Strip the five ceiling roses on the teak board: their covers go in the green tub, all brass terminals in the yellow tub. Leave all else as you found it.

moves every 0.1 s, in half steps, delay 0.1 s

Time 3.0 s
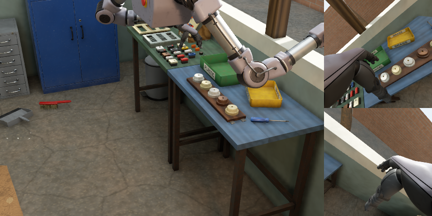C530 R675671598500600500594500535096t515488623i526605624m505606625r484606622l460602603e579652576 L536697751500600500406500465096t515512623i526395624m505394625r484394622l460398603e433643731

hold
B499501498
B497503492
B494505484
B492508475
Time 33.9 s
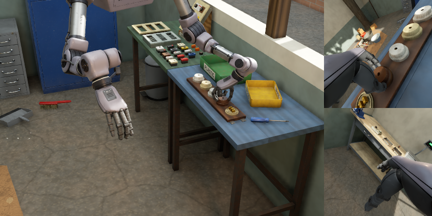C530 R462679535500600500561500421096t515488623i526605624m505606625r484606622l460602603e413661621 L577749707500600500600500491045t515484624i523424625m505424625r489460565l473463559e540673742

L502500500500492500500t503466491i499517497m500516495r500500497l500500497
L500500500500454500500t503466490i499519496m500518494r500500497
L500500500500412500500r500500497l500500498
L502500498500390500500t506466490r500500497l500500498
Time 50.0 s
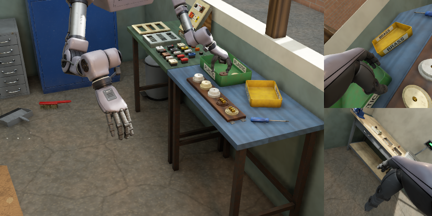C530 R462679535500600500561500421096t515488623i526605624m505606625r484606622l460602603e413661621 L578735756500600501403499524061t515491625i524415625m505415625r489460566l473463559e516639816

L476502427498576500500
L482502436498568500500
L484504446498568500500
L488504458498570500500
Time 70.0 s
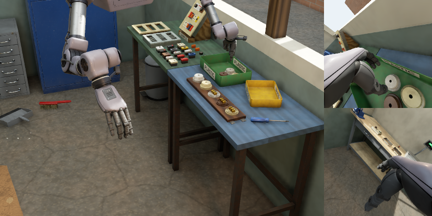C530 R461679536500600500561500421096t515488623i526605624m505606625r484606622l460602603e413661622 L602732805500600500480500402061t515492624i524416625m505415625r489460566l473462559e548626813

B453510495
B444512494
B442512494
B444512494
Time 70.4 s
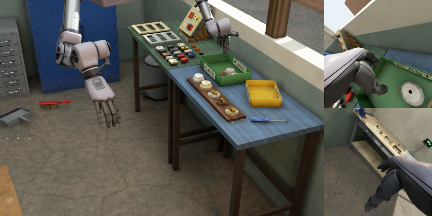C530 R447680559500600500559500420096t515488623i526605624m505606625r484606622l460602603e400661646 L592732826500600500478500402061t515492624i524416625m505415625r489460566l473462559e539626834

B448511494
B458509495
B470507496
B484504498
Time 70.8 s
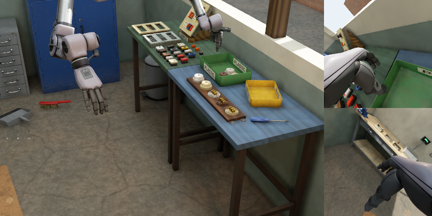C530 R437680576500600500558500419096t515488623i526605624m505606625r484606622l460602603e392661661 L586732841500600500477500403061t515492624i524416625m505415625r489460566l473462559e533626848

hold
hold
hold
hold
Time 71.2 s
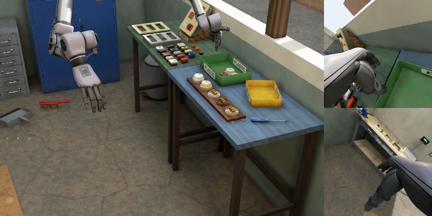C530 R436679577500600500558500419096t515488623i526605624m505606625r484606622l460602603e390661665 L586732842500600500476500403061t515492624i524416625m505415625r489460566l473462559e532626851

hold
hold
L497500488500530500500
L492500473500558500500
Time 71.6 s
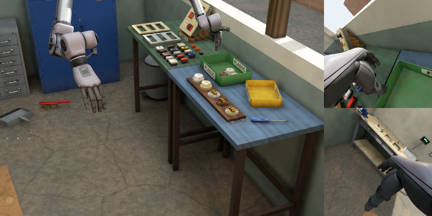C530 R436679578500600500558500419096t515488623i526605624m505606625r484606622l460602603e390661665 L586732842500600500474500403061t515492624i524416625m505415625r489460566l473462559e532626851

L484502458500564500500
L483504442500562500500
L481504424498572500500
L476504411498586500500
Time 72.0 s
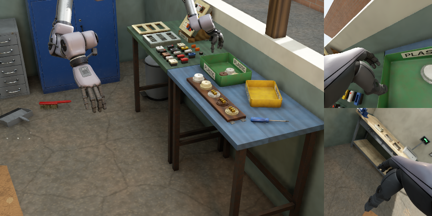C530 R436679578500600500558500419096t515488623i526605624m505606625r484606622l460602603e390661665 L582732829499600501426500432061t515492624i524416625m505415625r489460566l473462559e524627855

L472504402498596498500
L467506393498600498500
L467506391498600500500
L469504390498600500500
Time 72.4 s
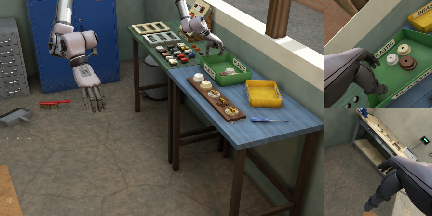C530 R436679578500600500558500419096t515488623i526605624m505606625r484606622l460602603e390661665 L577733810500600501401500489061t515492624i524416625m505415625r489460566l473462559e516631857

L472504394498594500500
L473504399498586500500
L475504409498576500500
L479502419498566500500
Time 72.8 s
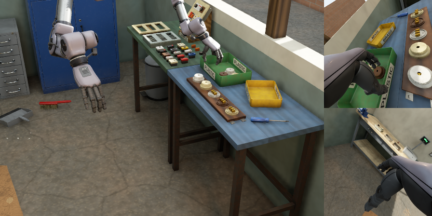C530 R436679578500600500558500419096t515488623i526605624m505606625r484606622l460602603e390661665 L570734786500600501419500559061t515492624i524416625m505415625r489460566l473462559e512639854

L481502426498560500500
L484502438498562500500
L487502452500568500500
L491500459500572500500
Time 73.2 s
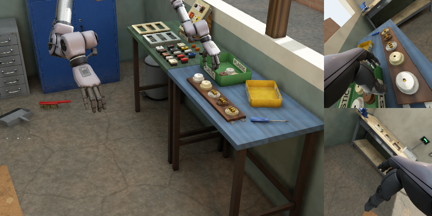C530 R436679578500600500558500419096t515488623i526605624m505606625r484606622l460602603e390661665 L566735773500600500449500586061t515492624i524416625m505415625r489460566l473462559e513643850

L489502459500574502500
L488502458502574502500
L488502456502578502500
L486506448500590502500
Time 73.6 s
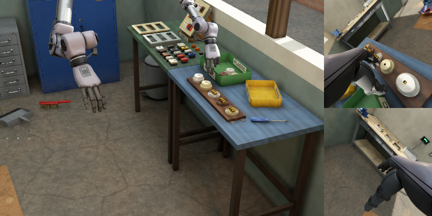C530 R436679578500600500558500419096t515488623i526605624m505606625r484606622l460602603e390661665 L564735764501600501501499600061t515492624i524416625m505415625r489460566l473462559e524644845

L485512444500598502500
L486522448500602502500
L490530465500602502500
L494536483502604500500
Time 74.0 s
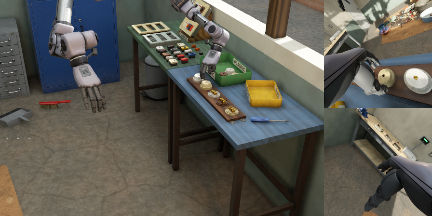C530 R436679578500600500558500419096t515488623i526605624m505606625r484606622l460602603e390661665 L561739753501600499567500574061t515492624i524416625m505415625r489460566l473462559e527659826

L499536496504602499500
L498530502504602501500
L498524502504594501500
L501520504504564499500
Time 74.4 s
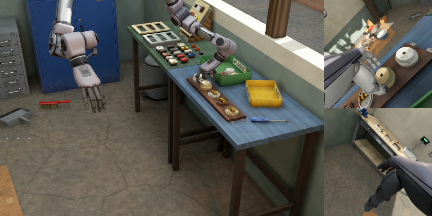C530 R436679578500600500558500419096t515488623i526605624m505606625r484606622l460602603e390661665 L560746751500600498600500508061t515492624i524416625m505415625r489460566l473462559e525670797

L499518506504534499500
L501510506504514499500
hold
hold
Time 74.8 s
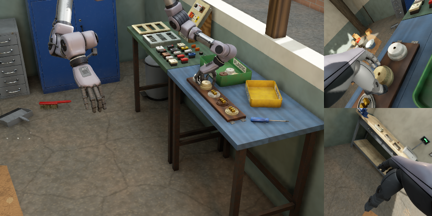C530 R436679578500600500558500419096t515488623i526605624m505606625r484606622l460602603e390661665 L560749751500600499599500484061t515492624i524416625m505415625r489460566l473462559e523672786

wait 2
Lt500499500i500501500m500501500
Lt500495500i500504500m500504500
Lt500494500i500505500m500505500
Li500505500m500505500
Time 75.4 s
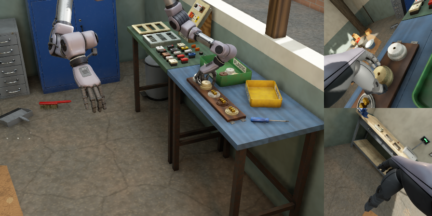C530 R436679578500600500558500419096t515488623i526605624m505606625r484606622l460602603e390661665 L560749752500600500599500485054t515488624i524419625m505419625r489460566l473462559e523672786

Lt500496500i500505500m500505500
Lt500496500i500505500m500505500
Lt500501500i500505500m500505500
Lt500499500i500501500m500501500
Lt501485498i500507499m500506498r500500498l500500499
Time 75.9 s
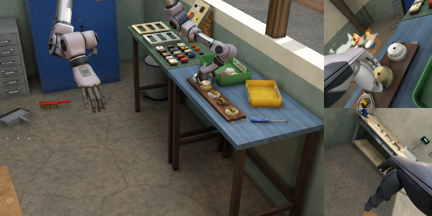C530 R436679578500600500558500419096t515488623i526605624m505606625r484606622l460602603e390661665 L560749752500600500599500485048t515487624i523424626m505424626r489460566l473462559e523672786

Lt502471494i499512497m500512496r500500497l500500497
L500500500500498500500t503465491i499517497m500516495r500500497
L500502500500466500500i499517497r500500497l500500498
L500502500500422500500t503465490i499518496m500517495r500500497l500500498
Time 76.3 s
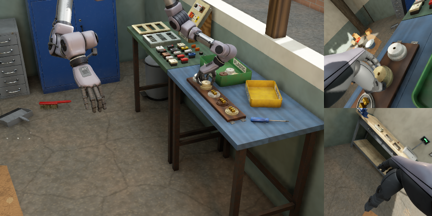C530 R436679578500600500558500419096t515488623i526605624m505606625r484606622l460602603e390661665 L561749752500600500600500495043t513483624i523425625m505425625r489460563l473462556e524672789

L500502498500396500500r500500497l500500498
L500502498500388500500t508466490m500518494r500500497l500500498
L502502498498386500500
L500502500498388498500r500499497l500499498
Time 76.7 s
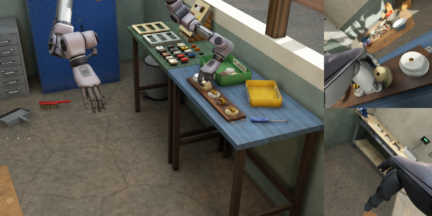C530 R436679578500600500558500419096t515488623i526605624m505606625r484606622l460602603e390661665 L560749752500600501581499559043t514483624i523425625m505425625r489460559l473462554e525669805

L500502500500386498500
L500502500500386500500
L500502502498390498500m500517495r500499499l500499499
L498502502500396498500
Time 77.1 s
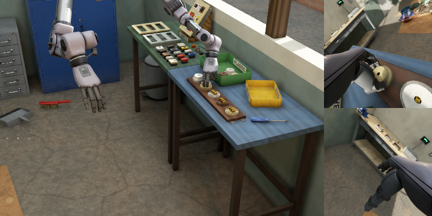C530 R436679578500600500558500419096t515488623i526605624m505606625r484606622l460602603e390661665 L561749752499600501501499600043t516483624i523424625m505425625r488458557l473461552e513664827

L498502500500402498500
L500502500500406498500
L500502500500406498500
L498502500500404498500
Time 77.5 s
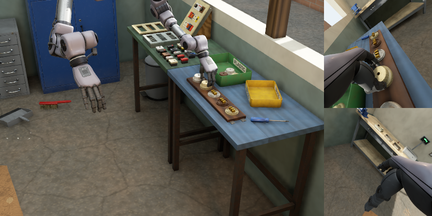C530 R436679578500600500558500419096t515488623i526605624m505606625r484606622l460602603e390661665 L561749752499600500441499581043t516483624i523424625m505425625r488458556l472460552e498668826

L498502500502404498500
L500502500502396500500
L500502500502390500500
L500504500502386500500
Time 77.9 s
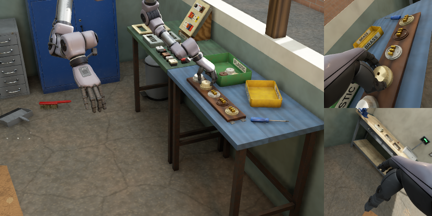C530 R436679578500600500558500419096t515488623i526605624m505606625r484606622l460602603e390661665 L561749752499600500402499521043t516483624i523424625m505425625r488458556l472460552e484674815

L500504500502386500500
L498504500502386500500
L498504500502388500500
L500504500502384500500
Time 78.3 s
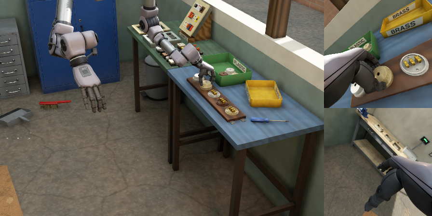C530 R436679578500600500558500419096t515488623i526605624m505606625r484606622l460602603e390661665 L561749752500600499419500442043t515483624i523425625m505425625r488458556l472460552e483679796

L500504500502386502500
L500504500500388502500
L498504500500386502500
L498502500500418502500
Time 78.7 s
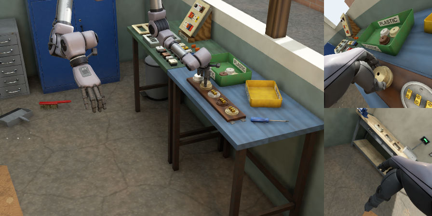C530 R436679578500600500558500419096t515488623i526605624m505606625r484606622l460602603e390661665 L561749752501600499489499401043t515483624i523425625m505425625r488458556l472460552e495680779

L498502498500466502500
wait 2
L500504500t503468492i499516497m500515496r500499500l500499499
Lt501485498i499507499m500507499
L500504500500502500500t500501500i500499500m500501500r500501500l500501500
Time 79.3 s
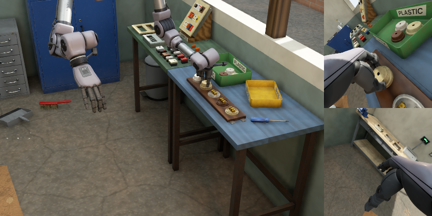C530 R436679578500600500558500419096t515488623i526605624m505606625r484606622l460602603e390661665 L561749752500600500515500401043t515483624i523425625m505425625r488457556l472460551e503678775

Lm500499500r500501500l500501501
L498502498500502500500
L498500500500510500500t501500500i500499500m500499500
L500500500500548500500t500501500i500498500m500498500
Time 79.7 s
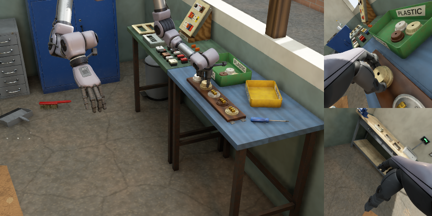C530 R436679578500600500558500419096t515488623i526605624m505606625r484606622l460602603e390661665 L561748752500600500513500401048t515486624i523423625m505423625r488458556l472461552e503678775

L500502500500588500500t500505500i501495500m500494500r500500502l500500501
L496502501500606500500t500507500i501492500m500490500r500501505l500501504
L498500500500614500500t500505500i501494500r500502506l500501505
L500500500500612498500t500501500i500498500m500497500r500501506l500501505
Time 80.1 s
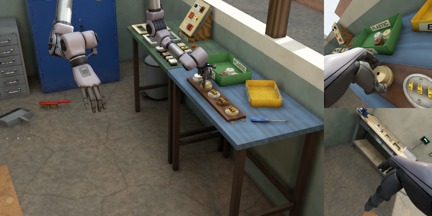C530 R436679578500600500558500419096t515488623i526605624m505606625r484606622l460602603e390661665 L560749752499600500452500413060t515491624i524416625m505415625r488459560l473461554e492680782

L500500500500612498500m500502500r500501505l500501504
L498500502498614498500
L500498502498612498500
L500498502498614498500
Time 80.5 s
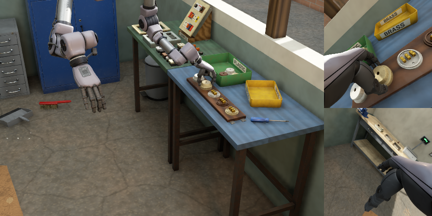C530 R436679578500600500558500419096t515488623i526605624m505606625r484606622l460602603e390661665 L560749752499600500403499477061t515491624i524415625m505415625r489460566l473462559e481678799

L500498500498612500500
L500498500498608500500
L502498500498600498500
L502498500498596498500
